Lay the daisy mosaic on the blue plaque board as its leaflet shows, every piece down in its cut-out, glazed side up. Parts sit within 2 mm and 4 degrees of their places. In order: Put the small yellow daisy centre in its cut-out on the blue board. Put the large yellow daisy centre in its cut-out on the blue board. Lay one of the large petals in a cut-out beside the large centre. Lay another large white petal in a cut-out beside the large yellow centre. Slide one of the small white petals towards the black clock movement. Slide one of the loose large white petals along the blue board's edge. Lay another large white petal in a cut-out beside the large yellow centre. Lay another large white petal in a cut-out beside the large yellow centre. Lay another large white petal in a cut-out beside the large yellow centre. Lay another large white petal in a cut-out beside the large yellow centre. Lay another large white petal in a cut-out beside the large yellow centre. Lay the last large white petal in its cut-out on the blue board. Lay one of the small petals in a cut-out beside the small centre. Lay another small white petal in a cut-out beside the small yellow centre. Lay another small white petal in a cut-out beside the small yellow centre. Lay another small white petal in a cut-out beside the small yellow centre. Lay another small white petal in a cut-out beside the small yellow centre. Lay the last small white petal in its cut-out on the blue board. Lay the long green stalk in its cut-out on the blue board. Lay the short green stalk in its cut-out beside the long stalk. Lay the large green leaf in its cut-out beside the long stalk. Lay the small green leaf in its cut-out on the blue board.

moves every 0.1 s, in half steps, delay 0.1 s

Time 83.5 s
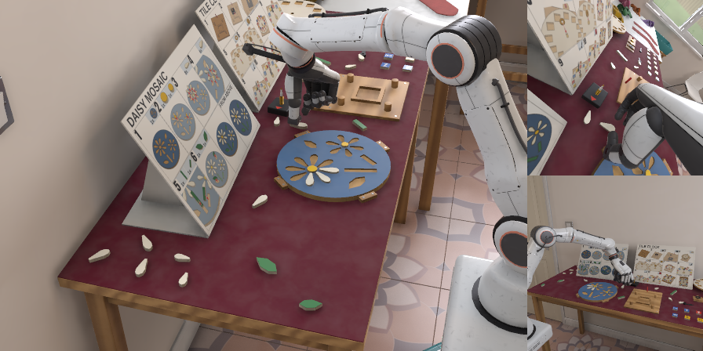C538 R518736614495599487544514589016t524540655i525593657m509562605r486557594l469555585e583640519

R499512497
R501504498
hold
hold
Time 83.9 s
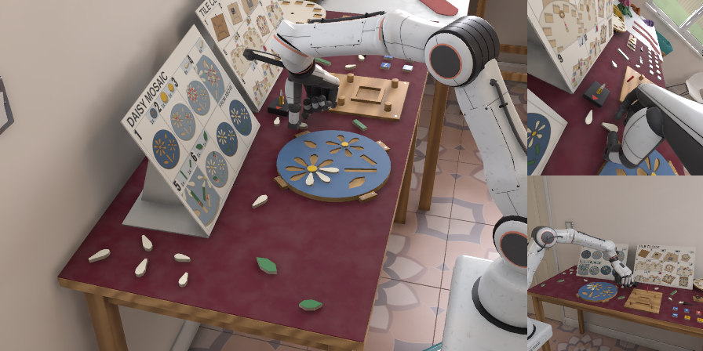C538 R518738614494599488544513589016t524540655i525593657m509562605r486557594l469555585e583641520

hold
hold
hold
R499496497
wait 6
R501506498500502500500t500505500i500494500
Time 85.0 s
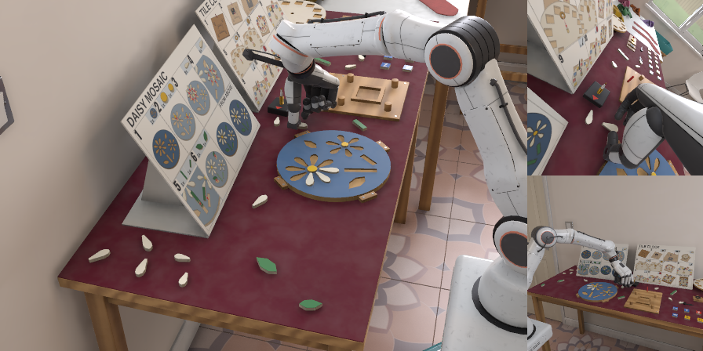C538 R518738614494599488544513589016t524540655i525593657m509562605r486557594l469555585e583641519

R501512498
R501512498
R501506498t500502500i501494500
R501502498i501494500
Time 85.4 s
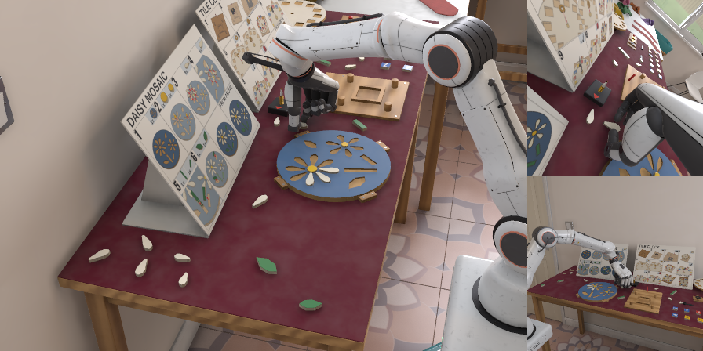C538 R518741614494599488544513589008t524545655i525588657m509562605r486557594l469555585e582641520

Rt500502500i501494500
Rt500503500i500494500
Rt500504500i500494500
Rt500504500i500494500
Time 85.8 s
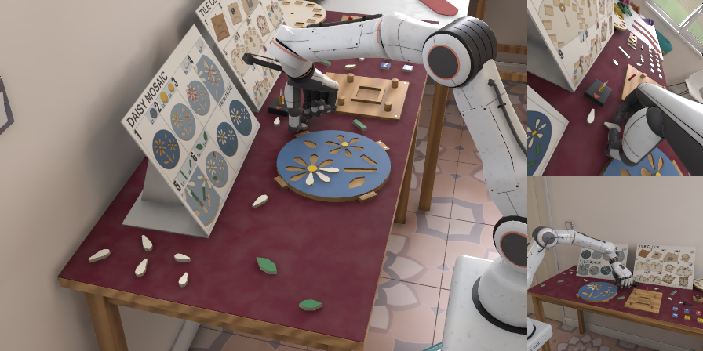C538 R518741614494599488544513589003t524547655i526581657m509562605r486557594l469555585e582642520

R501496498t501502499i501498498m499500499r500500499l501500499
R502486497i501498497m500500496r500500496l501501496
R503472495500498500500m500500495
R506456484502490501500t500502498m500500495r500500496l500500496
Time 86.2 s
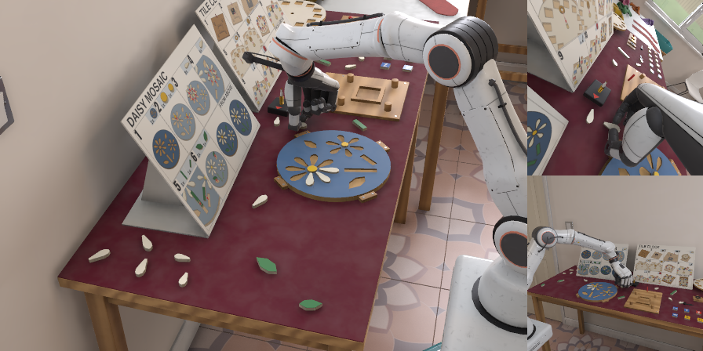C538 R518739613494599488544513589003t525547655i526580657m509562603r486557591l470556582e582641520

R509450472503480499500i500498499m500500496r499501497l500501497
R512460457503472499500
R516478448503466499500m500500498r499501498
R517492446503464499500
